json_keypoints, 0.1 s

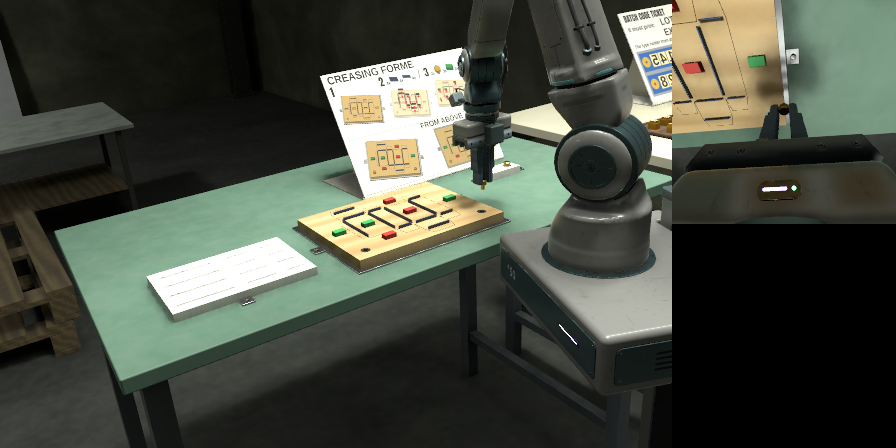R 122 -332 79, 0 0 -100, -94 -35 0, 14. Base. Camera 554 857 517, -10 -92 -38, -98 15 -10
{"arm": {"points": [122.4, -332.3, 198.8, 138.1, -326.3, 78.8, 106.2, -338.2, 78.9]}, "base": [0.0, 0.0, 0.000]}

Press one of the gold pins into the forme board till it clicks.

{"arm": {"points": [136.1, -301.0, 186.8, 145.2, -297.5, 66.8, 126.5, -304.5, 66.8]}}
